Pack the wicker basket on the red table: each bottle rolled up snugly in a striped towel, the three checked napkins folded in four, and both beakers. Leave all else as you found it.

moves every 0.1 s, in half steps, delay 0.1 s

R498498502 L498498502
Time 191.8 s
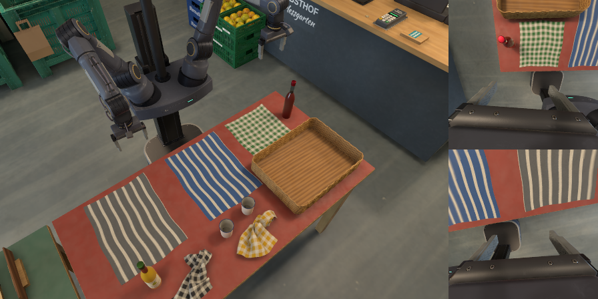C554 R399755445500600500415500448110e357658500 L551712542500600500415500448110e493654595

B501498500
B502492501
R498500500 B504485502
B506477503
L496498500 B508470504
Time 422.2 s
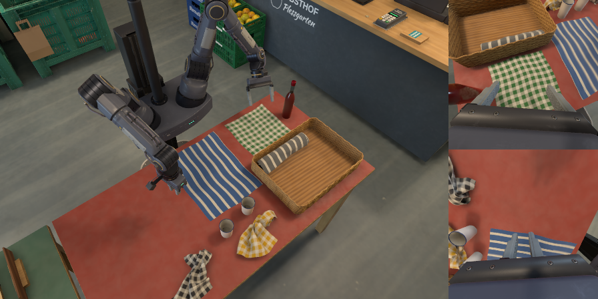C554 R448765393500600500420500560022e393668433 L544766518519579441404502472101e492654546

L537512544479474490500
L537512542479474488500
L537512542479474488500
L539512545479476488500
L539512545479476488500
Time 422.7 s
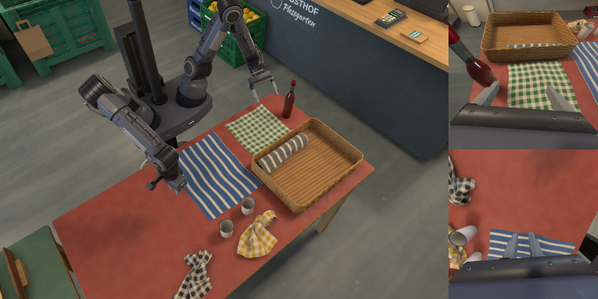C554 R448765393500600500420500560022e393668433 L554769529541563434414504449101e510663544

L537512544479474488500
L537512542481476490500e566554501
L538512538483478490500e560554503
L537512526487484492500
L536512518491488495500
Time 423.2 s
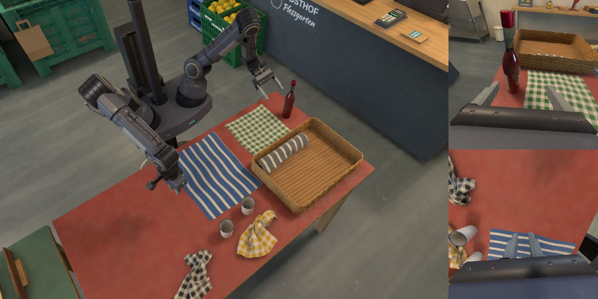C554 R449765393500600500420500560022e393668433 L566773540561546436427501432101e526676544

L535510508494494497500
L528508501498498498500
L518504498
L512502501
L504500500
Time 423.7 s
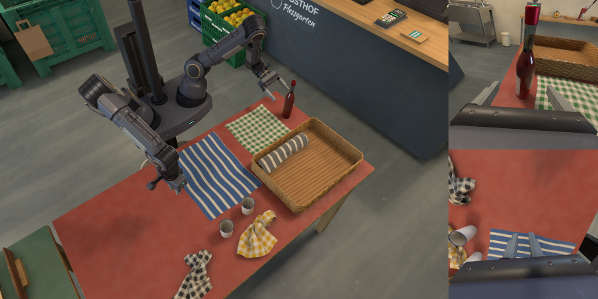C554 R449765393500600500420500560022e393668433 L574775541565543437430501429101e530681544

hold
hold
hold
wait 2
L500500498
L505504492
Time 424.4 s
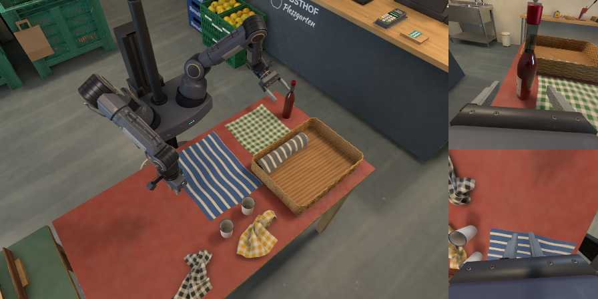C554 R449765393500600500420500560022e393668433 L574776541565543437430501429101e530681544

L510510485498500500500
L512514479
L515516477
L517516474
L519516472
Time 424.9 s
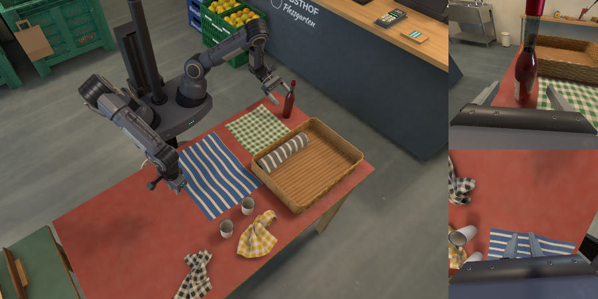C554 R449765393500600500420500560022e393668433 L579780535565542436430500429101e533684541

L521514474
L521514478e508518479
L518512482
L514508485
L507504491
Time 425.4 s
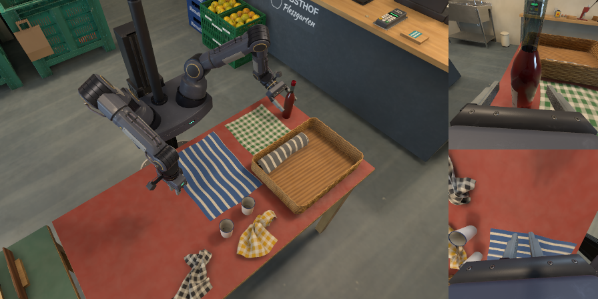C554 R449765393500600500420500560022e393668433 L584784530565542436430500429101e534688537

L502500496
hold
hold
L498498502500500500460
L498498502500500500460
L498498500500500500460
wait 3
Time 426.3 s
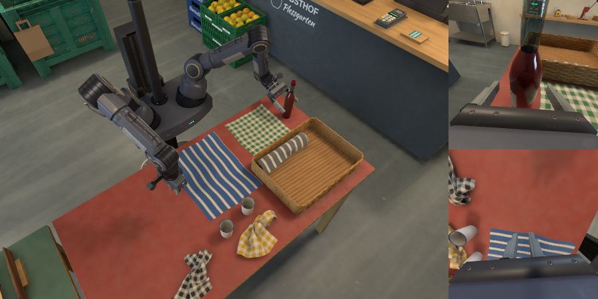C554 R449765393500600500420500560022e393668433 L585784528564542436430500429098e534688536

L498498502498500500460
L498498502498500500460
L500500502500500500460
L498498500500500500460
L498498500500500500460
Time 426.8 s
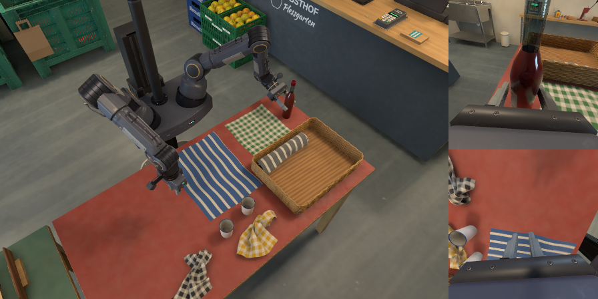C554 R449765393500600500420500560022e393668433 L585784528564542436430499429050e535688537

L498498502500500500460
L498498502500500500490
L498498502500500500490
L498498502500500500490
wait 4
L498490502
L498480502
L498466500
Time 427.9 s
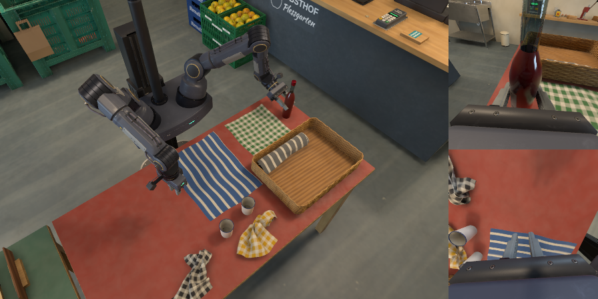C554 R449765393500600500420500560022e393668433 L585783529564543436430499429049e534687537

R496498502 L494456497500500498500
R492498501 L487452492504504496500
R490500503 L477456487510508497500
R483500506500502500500 L464470478514512498500
R479500508 L453484471518514498500e462464484
